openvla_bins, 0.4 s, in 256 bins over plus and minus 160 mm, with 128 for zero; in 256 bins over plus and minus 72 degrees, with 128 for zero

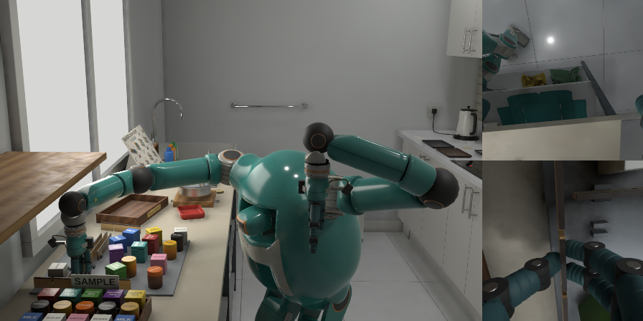R -462 345 1499, 2 96 29, 3 -29 96, 0, tips 0 -8 145, 12 8 146, -12 7 146. L 176 177 1234, 0 97 23, -18 22 -96, 126, tips 0 75 145, 12 -74 147, -12 -74 147. Base. Camera 722, 0 -97 -23

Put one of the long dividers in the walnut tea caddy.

137 89 119 128 128 128 0 128 128 128 128 128 128 128 128 127 128 128 128 128 128 128 255 128 128 128 128 128 128 128 128 128 128 128 128
